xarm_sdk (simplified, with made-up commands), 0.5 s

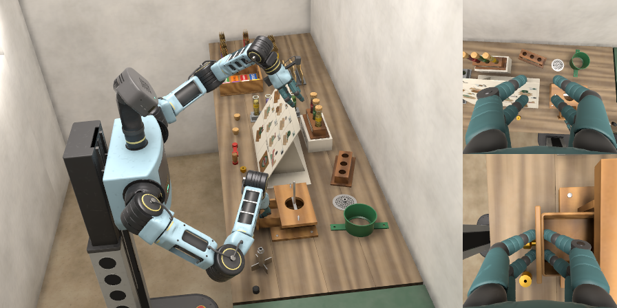R 402 50 854, -2 35 -94, 100 -1 -2, 6, tips 19 -11 130, 19 11 130, -19 11 130, -19 -11 130. L 569 228 1203, 50 2 -87, 5 -100 0, 39, tips 19 27 131, 19 -28 131, -19 -27 131, -19 27 131. Base. Camera 328 -1355 2175, 0 80 -60, 99 -6 -8
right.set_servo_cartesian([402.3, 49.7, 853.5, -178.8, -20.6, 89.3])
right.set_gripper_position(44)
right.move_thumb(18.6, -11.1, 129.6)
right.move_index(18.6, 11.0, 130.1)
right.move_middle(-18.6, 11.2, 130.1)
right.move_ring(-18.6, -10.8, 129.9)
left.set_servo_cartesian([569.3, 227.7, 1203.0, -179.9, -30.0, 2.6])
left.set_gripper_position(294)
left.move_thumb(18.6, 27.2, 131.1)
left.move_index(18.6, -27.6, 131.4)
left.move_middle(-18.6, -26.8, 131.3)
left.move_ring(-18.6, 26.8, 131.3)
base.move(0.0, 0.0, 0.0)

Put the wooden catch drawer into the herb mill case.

right.set_servo_cartesian([412.0, 50.1, 853.6, -178.9, -20.7, 89.3])
right.set_gripper_position(0)
right.move_thumb(18.6, 3.5, 122.6)
right.move_index(18.6, -14.9, 115.1)
right.move_middle(-18.6, -14.7, 115.2)
right.move_ring(-18.6, 14.2, 115.9)
left.set_servo_cartesian([569.3, 227.8, 1203.0, -179.9, -30.0, 2.5])
left.move_thumb(18.6, 27.1, 130.6)
left.move_index(18.6, -28.0, 131.3)
